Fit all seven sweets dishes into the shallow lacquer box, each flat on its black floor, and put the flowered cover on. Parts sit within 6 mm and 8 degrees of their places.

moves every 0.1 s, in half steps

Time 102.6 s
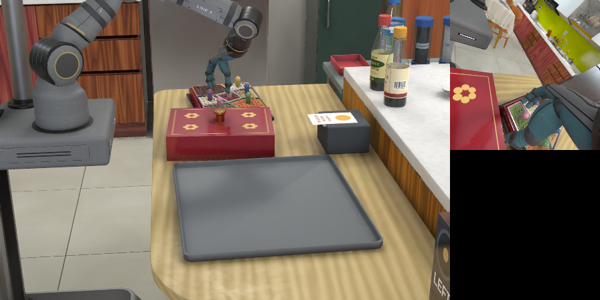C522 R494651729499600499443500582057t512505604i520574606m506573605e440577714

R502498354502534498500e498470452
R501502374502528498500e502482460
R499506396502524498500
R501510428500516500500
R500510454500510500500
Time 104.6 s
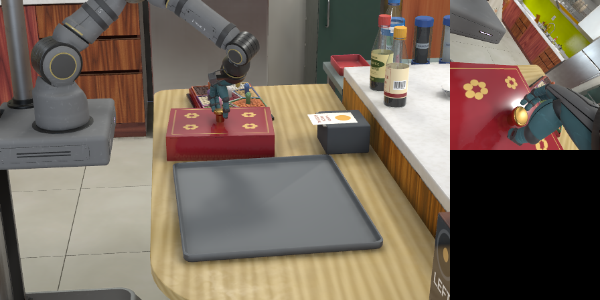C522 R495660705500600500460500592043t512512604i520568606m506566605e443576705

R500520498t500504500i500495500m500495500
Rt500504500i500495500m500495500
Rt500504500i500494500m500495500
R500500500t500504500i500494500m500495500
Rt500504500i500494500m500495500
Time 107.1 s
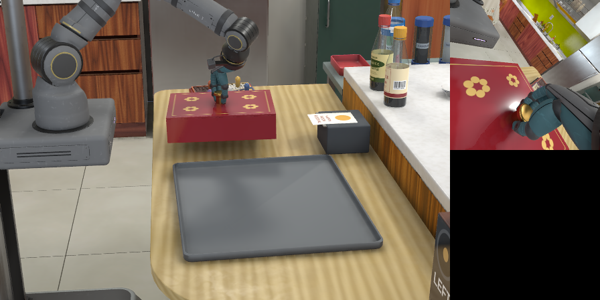C522 R495648707500600500463500593015t512523604i521551605m505550605e439571705

R504408556500532500500
R505446568500540500500
R505476576500544500500
R507492578502544500500
R507498578502544500500
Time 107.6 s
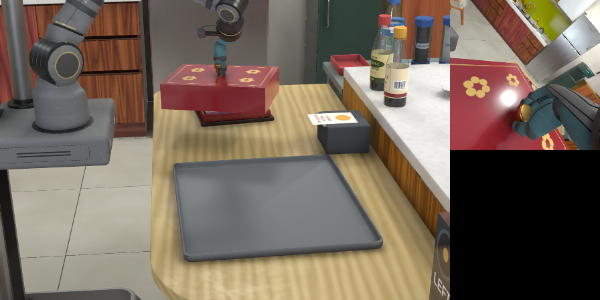C522 R496636720500600499489501599015t512523604i520551605m505550605e429565706

R507498578502544500500e465488518
R505498578500544500500
R507498578500544500500
R507498578500546500500
R507498578502546500500
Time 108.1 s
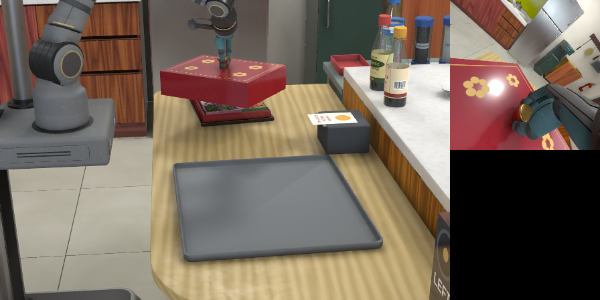C522 R498636737500600499520501598015t512523604i520551605m505550605e422563710

R507498578502544500500
R507498576502544498500
R507498576500544498500
R505498576500544500500t503513497i498491497e474506537
R507498578500544500500e474512545
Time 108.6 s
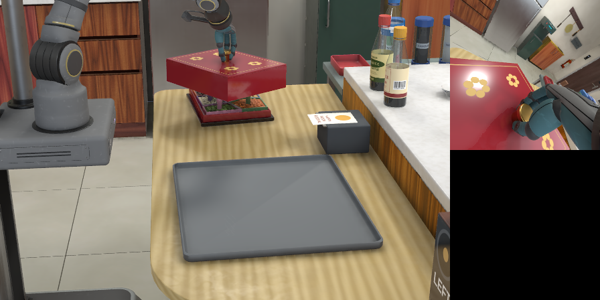C522 R499636753500600500550500586015t512523604i520551605m505550605e416562714

R507498578502544500500e474518551
R507498578502546498500
R507502576500544500500
R507510574500542500500
R507526562500536500500
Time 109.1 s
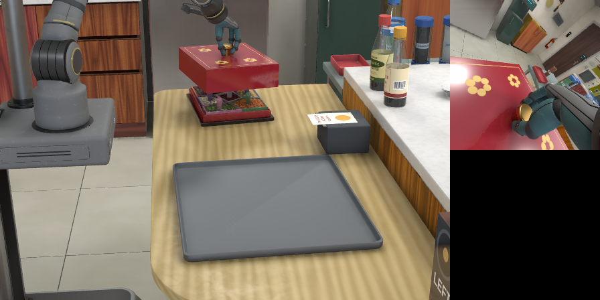C522 R500637769500600500575501566015t513523604i520551606m505550605e412568726

R504548542502526498500
R503554520
R500550506
R500532500500502500500
R500516498
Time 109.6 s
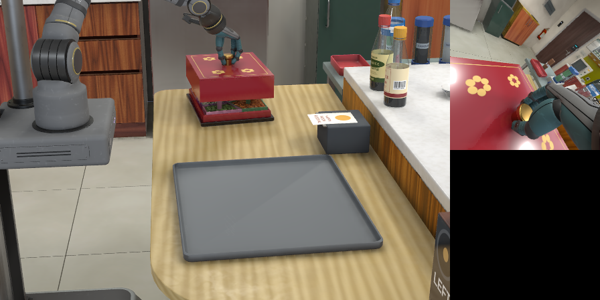C522 R501646775500600500582500557015t513523604i520552606m505550605e412573732

hold
Rt501513496
hold
hold
hold
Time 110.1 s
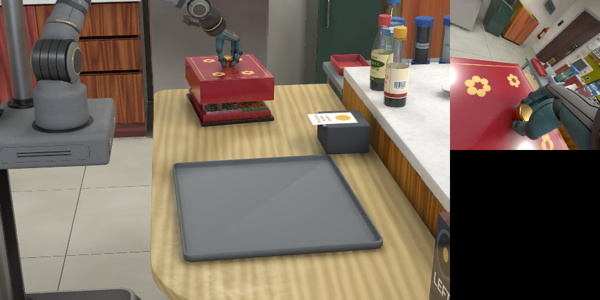C522 R501647775500600500582500557015t513523604i520551606m505550605e412573732

hold
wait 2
R500498498502500500500
R500500498504500496500
R500504498506500496500
R500508498
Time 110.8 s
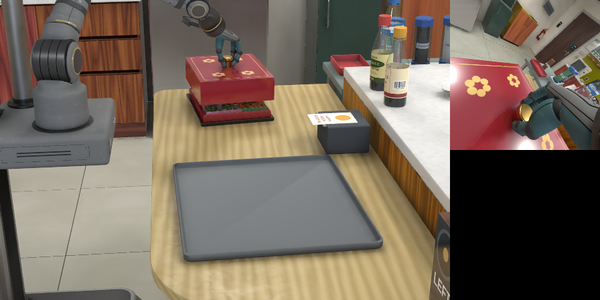C522 R501647775502600502582498557015t513523604i520551606m505550605e412572731

R500512498
R500514498
R500514498
R500512498
R500512498
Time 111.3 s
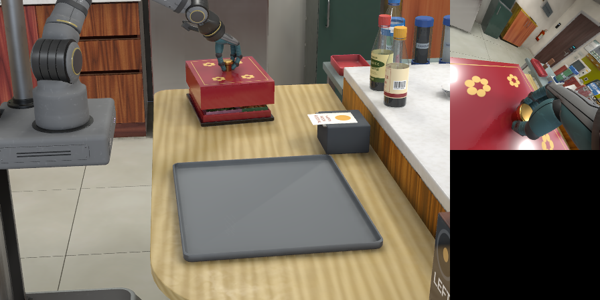C522 R501650775502600502582497557015t513523604i520551606m505550605e413573731

R500512498
R502514498
R500514498
R500514498
R500512498
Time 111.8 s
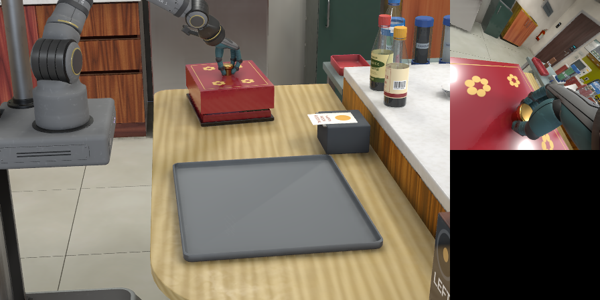C522 R501654775502600502582497557015t513523604i520551606m505550605e414573731

R502512498e500508506
R502512498
R500512498t500513497
R500512498
R500514498
